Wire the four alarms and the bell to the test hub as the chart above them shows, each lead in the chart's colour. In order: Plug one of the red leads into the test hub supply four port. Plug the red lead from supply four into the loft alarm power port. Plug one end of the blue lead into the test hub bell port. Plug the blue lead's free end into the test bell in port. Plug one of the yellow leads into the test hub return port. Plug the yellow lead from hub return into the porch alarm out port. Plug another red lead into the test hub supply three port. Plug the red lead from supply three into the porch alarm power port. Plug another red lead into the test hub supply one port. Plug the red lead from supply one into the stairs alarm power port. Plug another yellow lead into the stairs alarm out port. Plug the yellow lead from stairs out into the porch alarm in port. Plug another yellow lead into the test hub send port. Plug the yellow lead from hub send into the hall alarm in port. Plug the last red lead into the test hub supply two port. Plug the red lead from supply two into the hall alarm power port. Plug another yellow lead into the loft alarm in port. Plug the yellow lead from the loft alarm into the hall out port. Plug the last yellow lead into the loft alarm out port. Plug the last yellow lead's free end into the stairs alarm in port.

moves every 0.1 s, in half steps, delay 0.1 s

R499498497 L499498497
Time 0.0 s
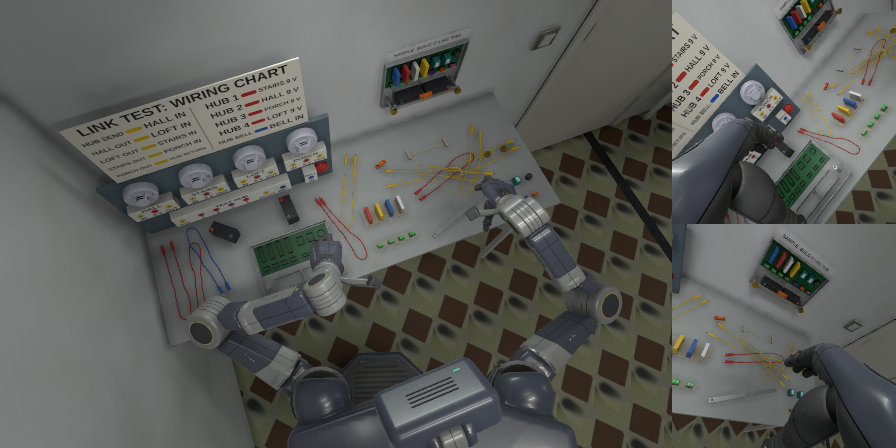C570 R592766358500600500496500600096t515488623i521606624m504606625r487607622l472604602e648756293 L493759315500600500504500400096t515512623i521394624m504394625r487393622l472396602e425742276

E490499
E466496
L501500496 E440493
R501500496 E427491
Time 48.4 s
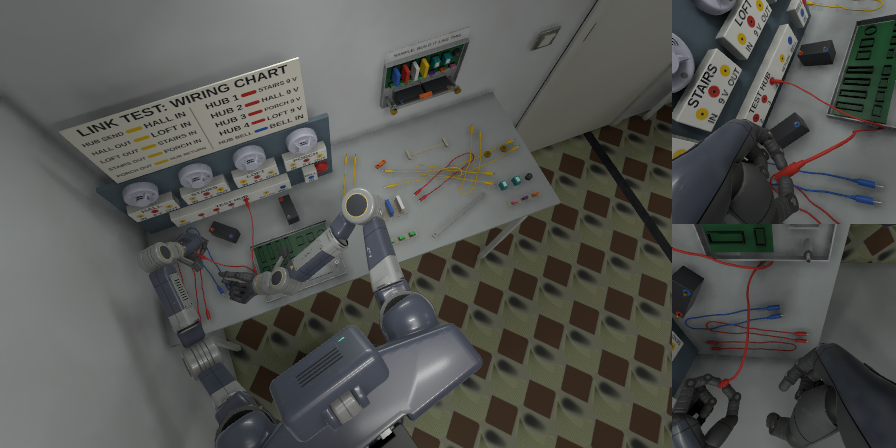C570 R408813319403500524494596474016t515525624i515568625m506543574r490540566l479539560e512748350 L382825339495599484470483406001t518465606i519444607m507455562r490457556l478458551e404797259

Lt500496499i500505497r499499500
hold
hold
hold
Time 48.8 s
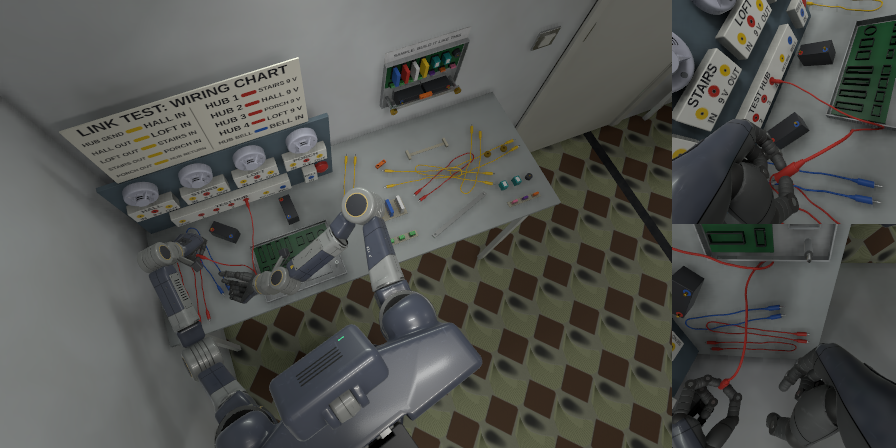C570 R408813319403500524494596474016t515525624i515568625m506543574r490540566l479539560e512748350 L382825339495599484470483406002t518465607i519444607m507455562r490457556l478458551e404797259

L503498500
R500502500
R491506506502502501500
R478514514
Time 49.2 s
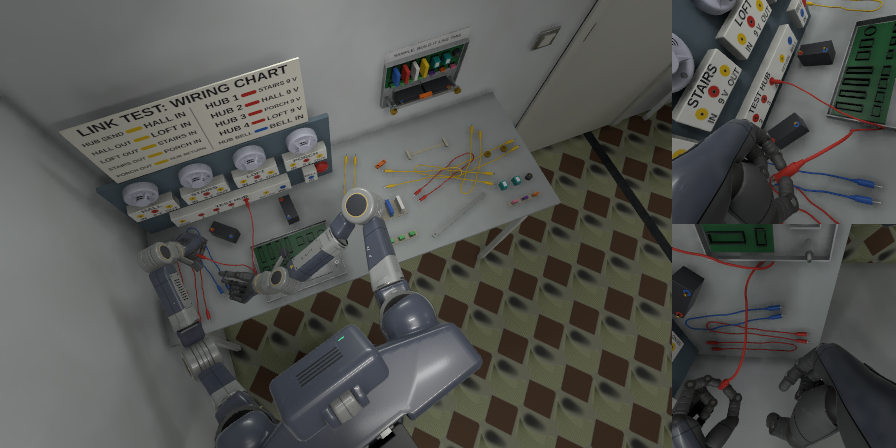C570 R407814320403500525494597475016t515525624i515568625m506543574r490540566l479539560e511749350 L382825339495598483470483406002t518465607i519444607m507455562r490457556l478458551e404797259

R462522525500504500500
R455528531500504500500
R457528535502504501500
R465524539502504501500
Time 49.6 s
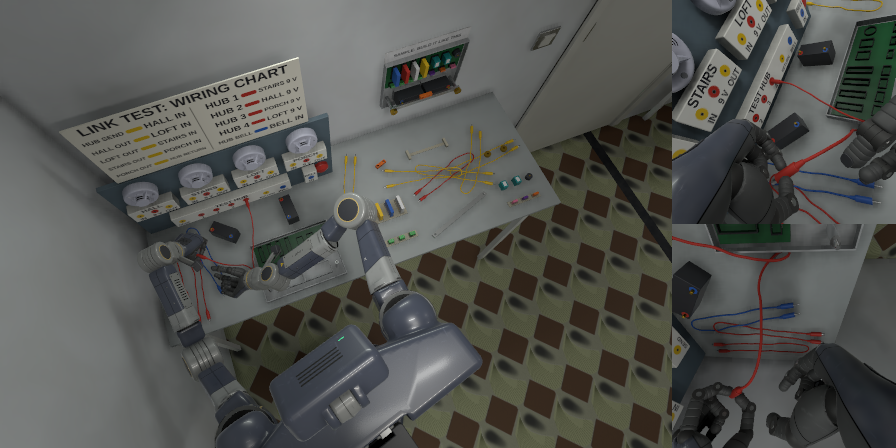C570 R398819326404500527493597475016t515525624i515568625m506543574r490540566l479539560e507752348 L382825339495599483470483406002t518465607i519444607m507455562r490457556l478458551e404797259

R479516539
R487510538
R486506529
R484502518
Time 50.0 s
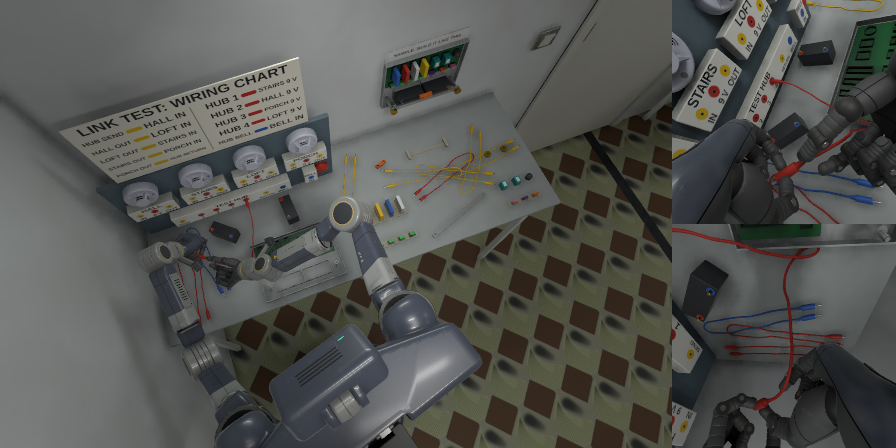C570 R392823335404499528492597476016t515525624i515568625m506543574r490540566l479539560e503755347 L382825340495599484470483406002t518465607i519444607m507455562r490457556l478458551e404797259

R487498508
R493498503
R497498500
hold
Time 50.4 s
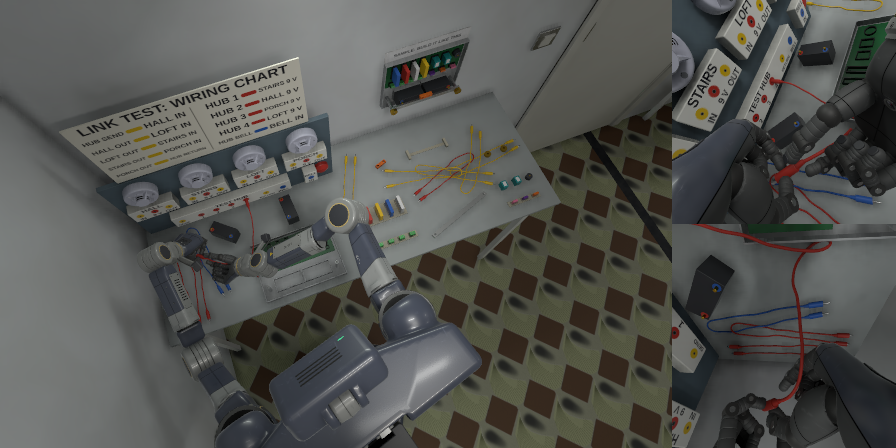C570 R390823337404499528492597476016t515525624i515568625m506543574r490540566l479539560e502754346 L382825339495599484470483406002t518465607i519444607m507455562r490457556l478458551e404797259

hold
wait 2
R503498500t500504500i500495500
R504498501
Rt500504500i500495500
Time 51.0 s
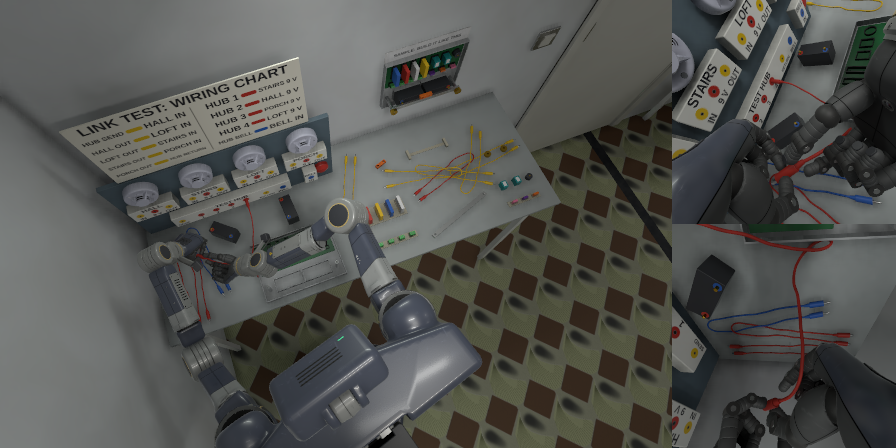C570 R390822337404499528492597476013t515527624i515566626m506543574r490540566l479539560e501754346 L382825339495599484470483406002t518465607i519444607m507455562r490457556l478458551e404797259

Rt500504500i500494500
Rt500504500i500495500
Ri501494500
Rt500504500i501494500
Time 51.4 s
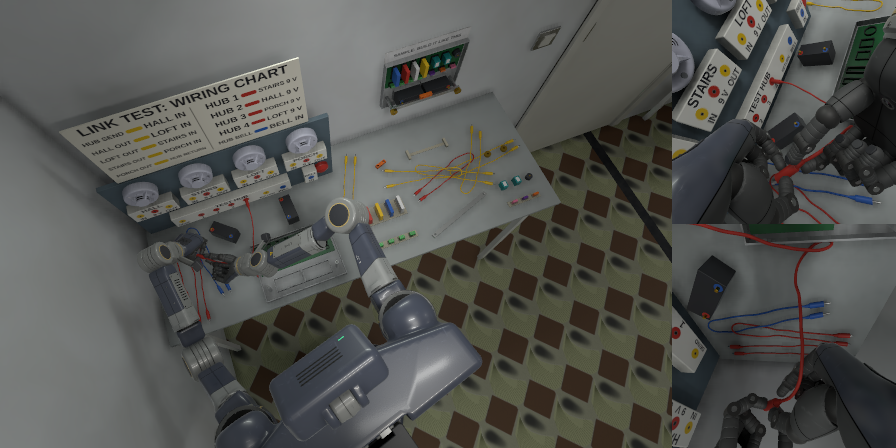C570 R390822337404499528492597476005t515532624i516560626m506543574r490540566l479539560e502754346 L382825339495599483470483406002t518465607i519444607m507455562r490457556l478458551e404797259

Rt500504500i501494500
Rt500504500i501494500
Rt500504500
Rt500501500
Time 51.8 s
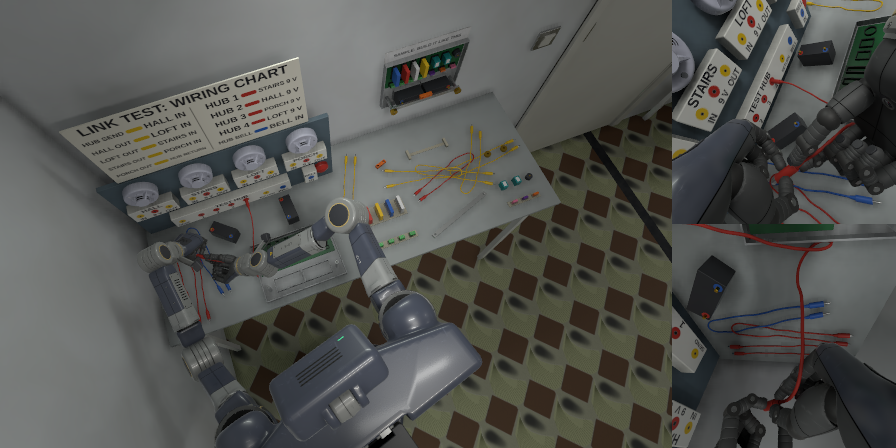C570 R390822337404499528492597476000t515535624i517555626m506544574r490540566l479539560e502754346 L382825339495599484470483406002t518465607i519444607m507455562r490457556l478458551e404797259

Rt500506498i501491497m500500499r500500499l500500499
Rt501510497i502488496m500500497r500500497l501500497
hold
Rm500500497r500500497
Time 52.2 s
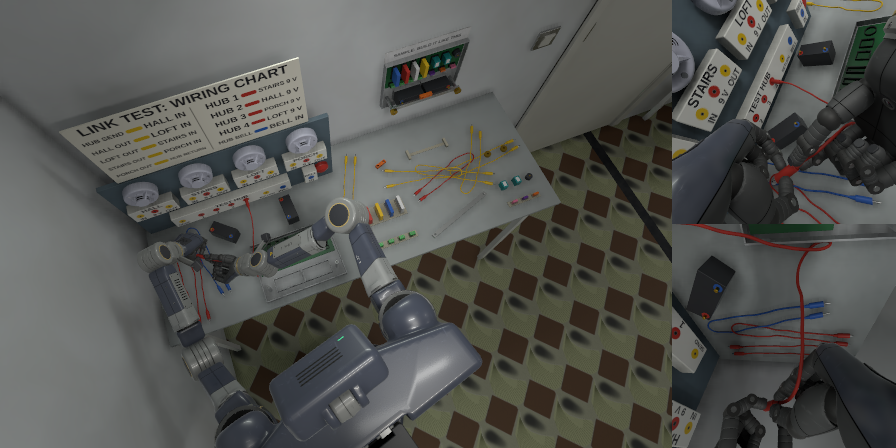C570 R390823337404499528492597476000t515536624i518553626m506544572r490540563l479539557e502754346 L382825339495599484470483406002t518465607i519444607m507455562r490457556l478458551e404797259

Ri501490496m500500497r500500497l501500497
Rm500500497 Lt501495497
Rm500500497r500500497
Rm500500497r500501497l500500498
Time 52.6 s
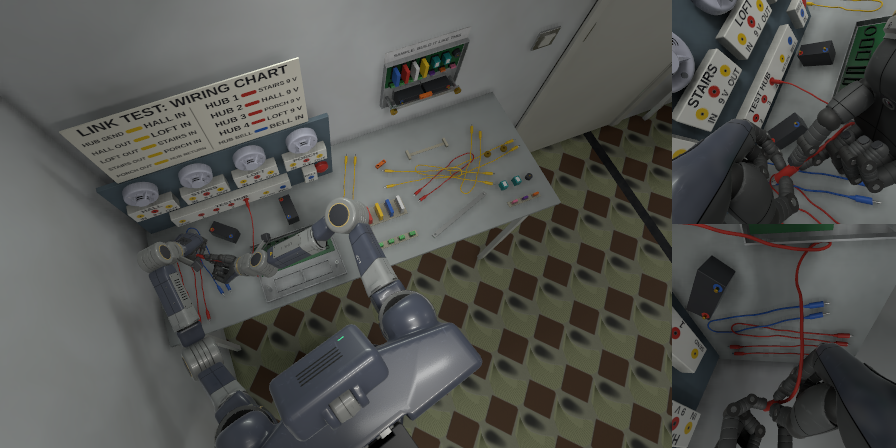C570 R390822337404499528492597476000t515536624i517553626m506544568r490540560l479539555e502754346 L382825339495599484470483406002t518466606i519444607m507455562r490457556l478458551e404797259

hold
Rm500500497l500501498 Lt500497499i500502499
Lt500500501i500500501
Rm500501498r500501499l500501499 Lt500502500i500499500
